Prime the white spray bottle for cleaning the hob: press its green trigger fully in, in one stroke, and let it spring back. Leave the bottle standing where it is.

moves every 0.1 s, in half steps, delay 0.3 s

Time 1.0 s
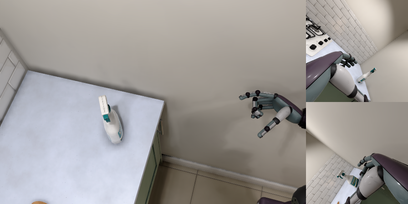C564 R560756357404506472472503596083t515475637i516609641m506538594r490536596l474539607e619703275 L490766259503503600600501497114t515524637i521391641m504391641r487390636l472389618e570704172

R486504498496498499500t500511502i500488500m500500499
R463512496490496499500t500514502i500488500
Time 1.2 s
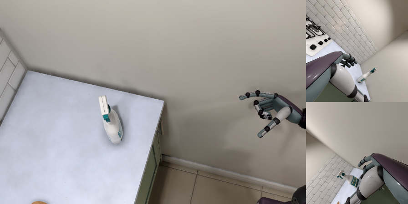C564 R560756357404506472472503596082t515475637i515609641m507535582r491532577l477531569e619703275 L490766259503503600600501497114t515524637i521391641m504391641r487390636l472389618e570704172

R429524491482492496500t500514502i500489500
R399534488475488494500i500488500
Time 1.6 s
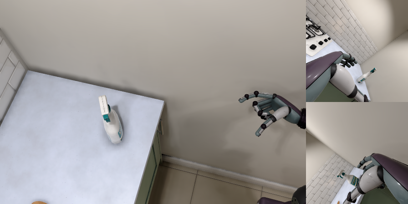C564 R559756357404505471472505596068t515484639i515599641m507535580r491532571l478531563e619703276 L490766259503503600600501497114t515524637i521391641m504391641r487390636l472389618e570704172

R365538493473484485500t500501498i500499500e485488577
R364538497475484481500t500507501i501486499m500500498r500501498l500500499e480490586
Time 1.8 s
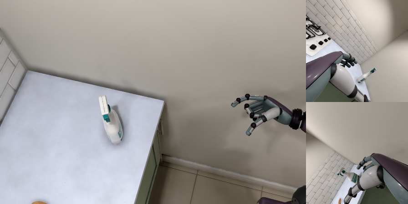C564 R551759356405505468469511594057t515492642i515592641m507535580r491532571l478532563e620702278 L490766259503503600600501497114t515524637i521391641m504391641r487390636l472389618e570704172

R362534505480486477500t500503500i500499500m500500499r500501500l500501500e479494590
R362528511485486474500t500511500i500491499m500500499r500500499l500500499e473498594
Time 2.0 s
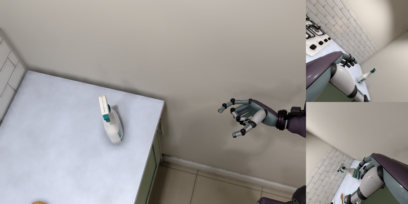C564 R541762355407505463465520591055t515493640i515590641m507535580r491532571l478531563e620701284 L490766259503503600600500497114t515524637i521391641m504391641r487390636l472389618e570704172

R361524519495488471500t500499499i500506500m500500501r500500501l500500501
R362520528503490472500i500505500
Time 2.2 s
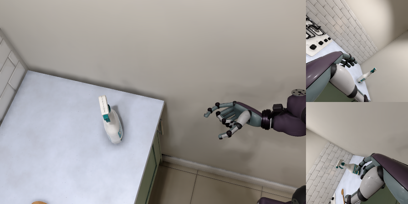C564 R530766354409506458461529588050t515495640i515585640m507535579r491532570l478532562e618700291 L490766259503503600600500497114t515524637i521391641m504391641r487390636l472389618e570704172

R365514538513496473500
R367510545521500475500
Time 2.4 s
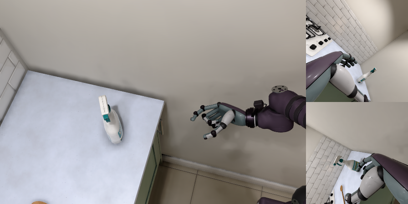C564 R521768354411509455460535585047t515498640i515583641m507535579r491533570l478532562e616700299 L490766259503503600600500497114t515524637i521391641m504391641r487390636l472389618e570704172

R377502548529504482500
R391500548533508490500
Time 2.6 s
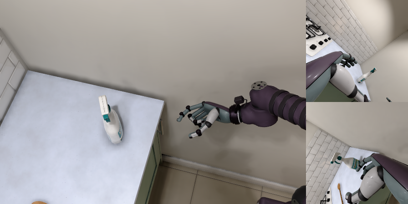C564 R507771356415517450460540582047t515498640i515586640m507535580r491532570l478532563e613700307 L490766259503503600600500497114t515524637i521391641m504391641r487390636l472389618e570704172

R407496545534510494500 L503498499
R434498535528510497500
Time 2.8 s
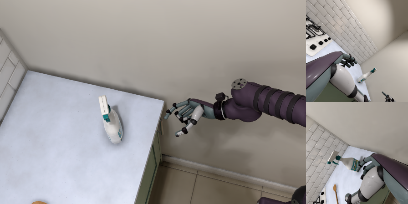C564 R496773359417525450461539584049t515497640i515587640m507535580r491532570l478532563e610702316 L490766259503503600600500497114t515524637i521391641m504391641r487390636l472389618e570704172

R456496525520510498500
R474494515514508502500
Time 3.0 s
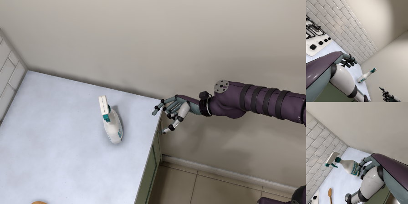C564 R487774364418533453464533587050t515497640i515587640m507535580r491532570l478532563e607704323 L490766259503503600600500497114t515524637i521391641m504391641r487390636l472389618e570704172

R482492509509506503500
R485494508509504503500
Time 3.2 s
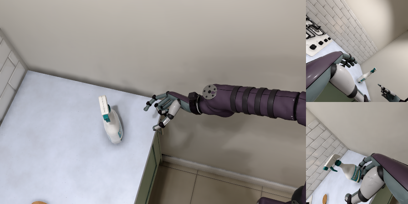C564 R480775367418538458466526590050t515497640i515587640m507535580r491532570l478532563e605705328 L490766259503503600600500497114t515524637i521391641m504391641r487390636l472389618e570704172

R485496508508504503500e487500502
R485498508508504501500e484500499
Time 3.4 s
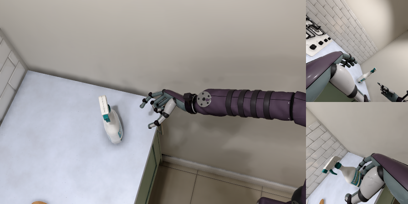C564 R477774369417540461468522592050t515497640i515587640m507535580r491532570l478532563e604706330 L490766259503503600600500497114t515524637i521391641m504391641r487390636l472389618e570704172

R484496505508504501500e480498496
R481496506510504501500
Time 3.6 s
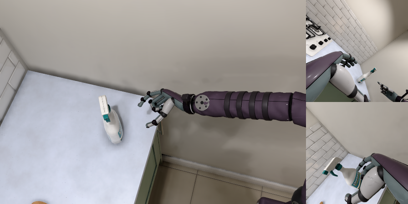C564 R476774370416540463469520593050t515497640i515587640m507535580r491532570l478532563e603706330 L490766259503503600600500497114t515524637i521391641m504391641r487390636l472389618e570704172

R480496508511504499500
R483498507511504499500
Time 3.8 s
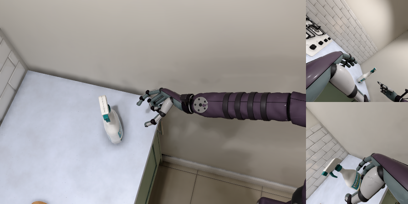C564 R475774370416540464469518593050t515497640i515587640m507535580r491532570l478532563e602707331 L490766259503503600600500497114t515524637i521391641m504391641r487390636l472389618e570704172

R477498511515506501500
R463496515520508502500
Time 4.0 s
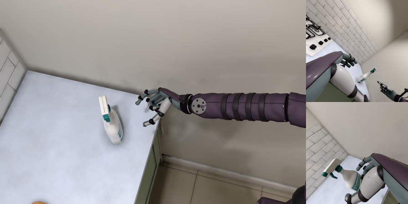C564 R474774371415540466470517594050t515497640i515587640m507535580r491532570l478532563e601706331 L490766259503503600600500497114t515524637i521391641m504391641r487390636l472389618e570704172

R455498517524510504500
R456496513524510504500
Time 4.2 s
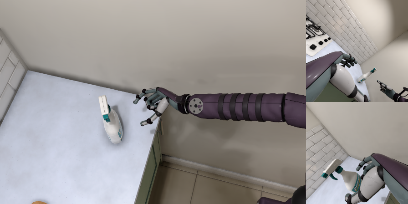C564 R471774372415542468471513595050t515497640i515587640m507535580r491532570l478532563e599707331 L490766259503503600600500497114t515524637i521391641m504391641r487390636l472389618e570704172

R468498508518508504500
R484496503
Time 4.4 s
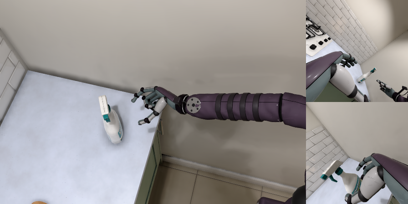C564 R469774373414543472473508596050t515497640i515587640m507535580r491532570l478532563e597707331 L490766259503503600600500497114t515524637i521391641m504391641r487390636l472389618e570704172

hold
R500496500502502501500
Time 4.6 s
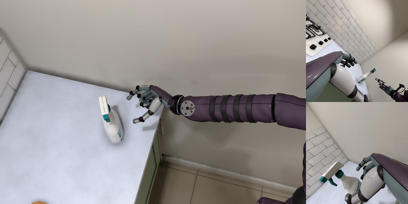C564 R465774375413544477475501597050t515497640i515587640m507535580r491532570l478532563e593708332 L490766259503503600600500497114t515524637i521391641m504391641r487390636l472389618e570704172

hold
hold
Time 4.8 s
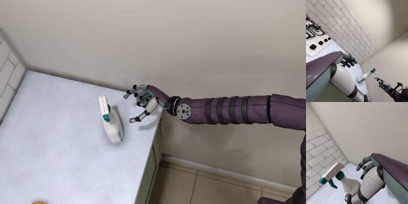C564 R463774376412544481477497597050t515497640i515587640m507535580r491532570l478532563e591708333 L490766259503503600600500497114t515524637i521391641m504391641r487390636l472389618e570704172

R503498499
R499500497
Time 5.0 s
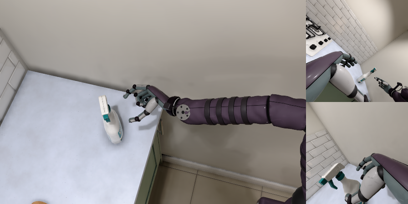C564 R463774376412544481477497597050t515497640i515587640m507535580r491532570l478532563e591708333 L490766259503503600600500497114t515524637i521391641m504391641r487390636l472389618e570704172

R478502495
R455504489
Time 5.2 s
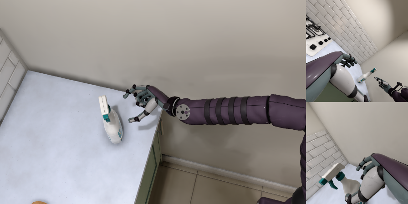C564 R462774376412544482478497597050t515497640i515587640m507535580r491532570l478532563e591708333 L490766259503503600600500497114t515524637i521391641m504391641r487390636l472389618e570704172

R433504486
R426504482
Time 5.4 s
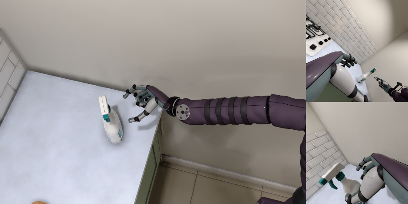C564 R462774376412544482478496597050t515497640i515587640m507535580r491532570l478532563e591708333 L490766259503503600600500497114t515524637i521391641m504391641r487390636l472389618e570704172

R432500482
R448498485
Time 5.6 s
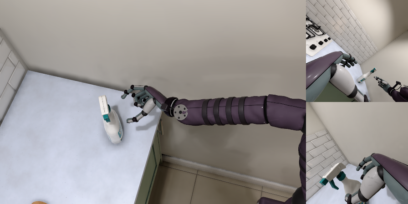C564 R459774375412544482478496597050t515497640i515587640m507535580r491532570l478532563e589709333 L490766259503503600600500497114t515524637i521391641m504391641r487390636l472389618e570704172

R469496492
R487498496
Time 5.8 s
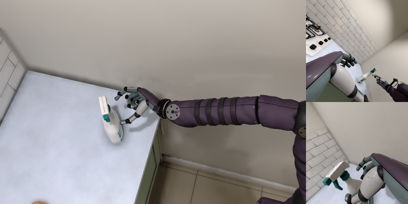C564 R453775374412544482478497597050t515497640i515587640m507535580r491532570l478532563e583710334 L490766259503503600600500497114t515524637i521391641m504391641r487390636l472389618e570704172

hold
R501498498
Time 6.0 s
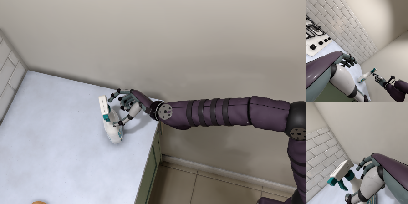C564 R448775373412544482478497597050t515497640i515587640m507535580r491532570l478532563e579712333 L490766259503503600600500497114t515524637i521391641m504391641r487390636l472389618e570704172

hold
hold
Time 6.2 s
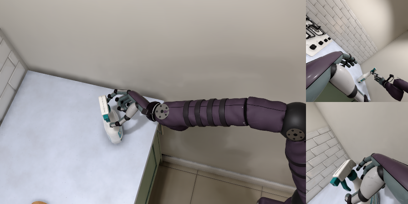C564 R446775372412544482478497597050t515497640i515587640m507535580r491532570l478532563e578712333 L490766259503503600600500497114t515524637i521391641m504391641r487390636l472389618e570704172

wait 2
R504496499
hold
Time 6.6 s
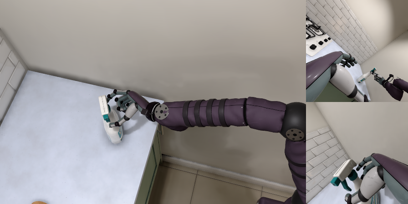C564 R446775372412544482478496597050t515497640i515587640m507535580r491532570l478532563e577712333 L490766259503503600600500497114t515524637i521391641m504391641r487390636l472389618e570704172

hold
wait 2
R499496497t500505500i500495500
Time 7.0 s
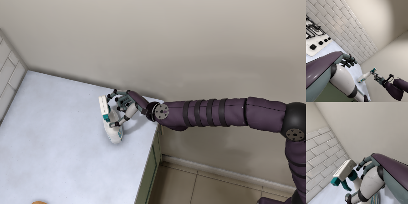C564 R446775372412544482478496597050t515497640i515587640m507535580r491532570l478532563e578712333 L490766259503503600600500497114t515524637i521391641m504391641r487390636l472389618e570704172

R492496497
R491494497t500505500i500495500
R491496497t500503500i500495500
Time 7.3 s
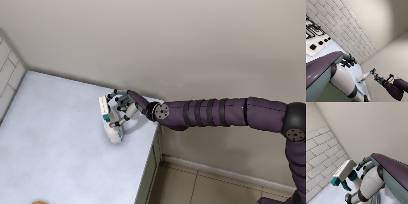C564 R446775372412544482478496597050t515497640i515587640m507535580r491532570l478532563e578712333 L490766259503503600600500497114t515524637i521391641m504391641r487390636l472389618e570704172

R494496498499502502500t500503500i500495500
Ri500495500
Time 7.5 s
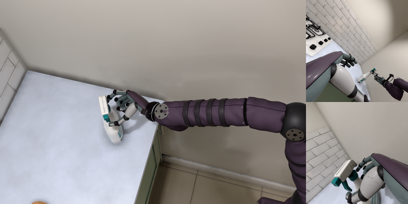C564 R445775372412544482478496597043t515501640i515583640m507535580r491532570l478532563e577712333 L490766259503503600600500497114t515524637i521391641m504391641r487390636l472389618e570704172

R499498502502500501500t500497500i500495500
R501498504504500501500t500498500i500499500
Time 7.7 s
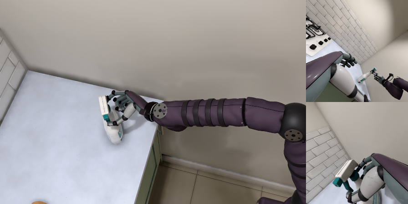C564 R444774372412544482478497597040t515503640i515580640m507535580r491532570l478532563e577712333 L490766259503503600600500497114t515524637i521391641m504391641r487390636l472389618e570704172

R501498504506500502500t500509500i500492499m500500498r500500498l500500498
R501498504t500519499i501483496m500500496r500500496l500500497
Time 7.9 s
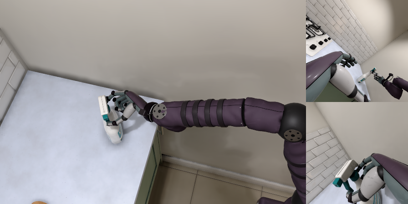C564 R444774372412544482479497598039t515503640i515578640m507535580r491532570l478532563e576712333 L490766259503503600600500497114t515524637i521391641m504391641r487390636l472389618e570704172

R500498506504500501500t501525498i502478494m500500496l500500497
R500498506504500501500m500500496r500500496l500501497
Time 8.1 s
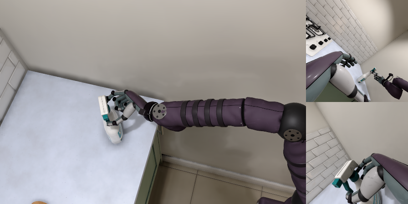C564 R444774372412544483478495598040t515501640i515576640m507535580r491532570l478532563e576713333 L490766259503503600600500497114t515524637i521391641m504391641r487390636l472389618e570704172

Rt503522497i502478494m500500496r500501496l500501497
Ri502479494m500500496l500501497
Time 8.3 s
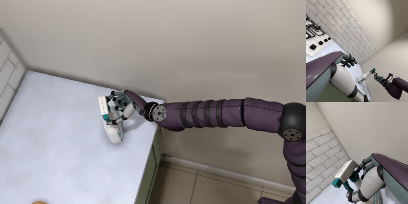C564 R444774373412544483479494598032t514506639i515572640m507535577r491533567l478532561e576713333 L490766259503503600600500497114t515524637i521391641m504391641r487390636l472389618e570704172

R502496501502500501500t503520497i502478494m500500496r500501497l500501497
Rt503521497m500500496r500501497l500501497
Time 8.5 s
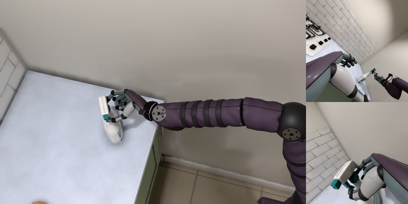C564 R444775374412544484478493597025t514512639i515569639m507535574r491533565l478533559e576713334 L490766259503503600600500497114t515524637i521391641m504391641r487390636l472389618e570704172

hold
Rm500501497r500501497l500501497
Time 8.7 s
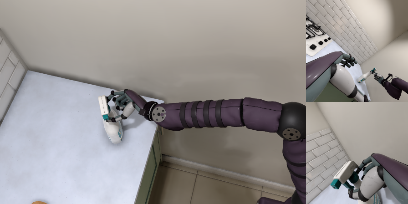C564 R444775374411544484479493597025t514512640i515568639m507535571r491534563l478533557e576713334 L490766259503503600600500497114t515524637i521391641m504391641r487390636l472389618e570704172

hold
hold
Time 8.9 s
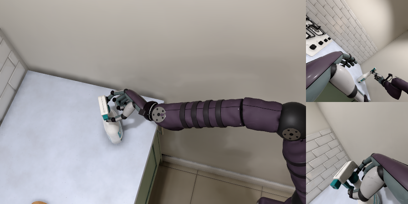C564 R444775374411544484478492597025t514511640i515568640m507535569r491534561l478534555e576713334 L490766259503503600600500497114t515524637i521391641m504391641r487390636l472389618e570704172

R503498499t503522496m500502499r500502499l499501499e495498490
Re490494480
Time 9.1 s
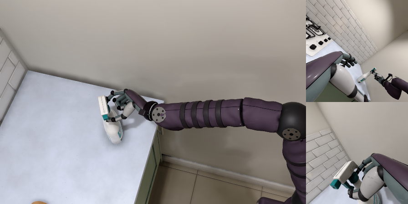C564 R444775374411544484478492597026t514511640i515568640m507536567r491535559l478534553e576713334 L490766259503503600600500497114t515524637i521391641m504391641r487390636l472389618e570704172

Re485492470
Re483490467
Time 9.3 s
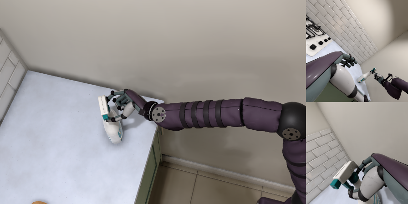C564 R444775374411544484478492597026t514511640i515568640m507536566r491535558l478535552e576713334 L490766259503503600600500497114t515524637i521391641m504391641r487390636l472389618e570704172

Re482492465
Re482492465
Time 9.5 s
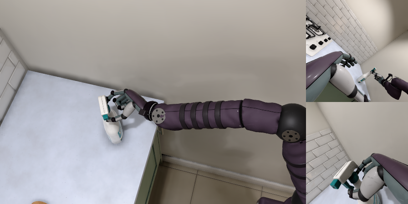C564 R444775374411544484478492597027t514511640i515568640m507538566r491537558l477536552e575713333 L490766259503503600600500497114t515524637i521391641m504391641r487390636l472389618e570704172

Re481494462
Re481494462
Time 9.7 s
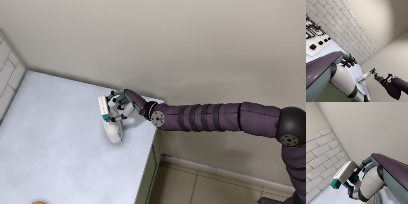C564 R444775374411544484478492597027t514511640i515568640m507538566r491537558l477536552e574712330 L490766259503503600600500497114t515524637i521391641m504391641r487390636l472389618e570704172

Re479494461
Re479496461
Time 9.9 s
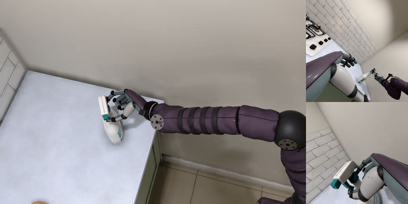C564 R444775374411544484478492597027t514511640i515568640m507538566r491537558l477536552e572711327 L490766259503503600600500497114t515524637i521391641m504391641r487390636l472389618e570704172

Re479496461
Re479498461
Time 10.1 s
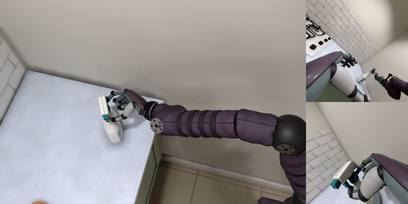C564 R444775374411544484478492597027t514511640i515568640m507538566r491537558l477536552e571711324 L490766259503503600600500497114t515524637i521391641m504391641r487390636l472389618e570705172

Re478500463
Re479500461
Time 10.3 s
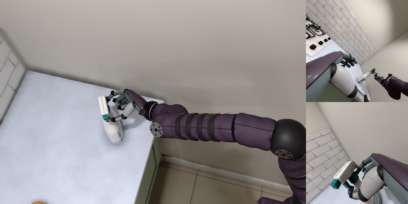C564 R444775374411544484478492597027t514511640i515568640m507538566r491537558l477536552e569710321 L490766259503503600600500497114t515524637i521391641m504391641r487390636l472389618e570704172

R503498497498500499500t502511499i501489497
R504498493496500499500t500501500i500499500
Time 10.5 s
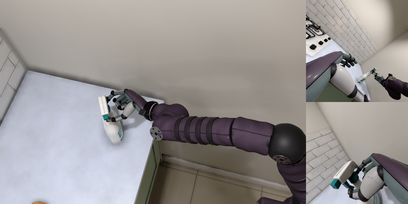C564 R444775374411544484478492597027t514511640i515568640m507538566r491537558l477536552e568710318 L490766259503503600600500497114t515524637i521391641m504391641r487390636l472389618e570704172

R505498491494500498500t500498500i500502500
R506498489492500497500t500498500i500502500
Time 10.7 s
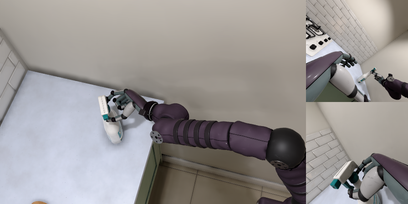C564 R444775374411544484478492597027t514511640i515568640m507538566r491537558l477536552e566710315 L490766259503503600600500497114t515524637i521391641m504391641r487390636l472389618e570704172

R507500492t500493499i500507499m500499503r500498503l500499503
R511502497t500481498i500520499m500499507r500498506l501498505
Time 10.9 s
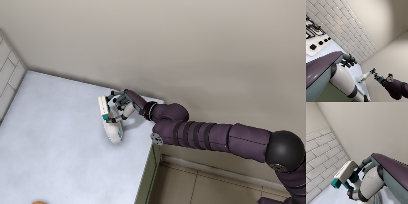C564 R444774373412544484478493597030t514509640i515570640m507538566r491537558l477536552e565710314 L490766259503503600600500497114t515524637i521391641m504391641r487390636l472389618e570704172

R522502503t501471497i501534498m500499507r500498506l501498505
R535500508i501528499m500499507r500499507l500499506
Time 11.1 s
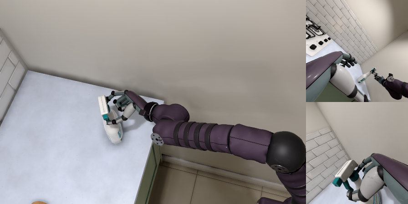C564 R444774372412544482478495597038t515505640i514576641m507538566r491537558l477536552e566710313 L490766259503503600600500497114t515524637i521391641m504391641r487390636l472389618e570704172

R557498513499500496500t500491498i500512500m500499506r500498506l500498505
R579496516500500494500t500499500i500501501m500499505l500499504
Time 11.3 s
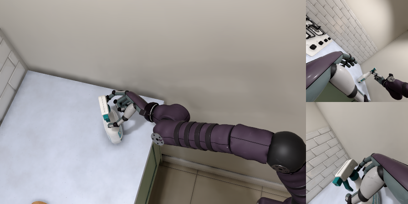C564 R445775372412544482478496598057t515491639i514590640m507537571r491535562l477534556e566710313 L490766259503503600600500497114t515524637i521391641m504391641r487390636l472389618e570704172

R594488521501500492500m500499503r500499502
R601482521503500492500l500500501e585474505
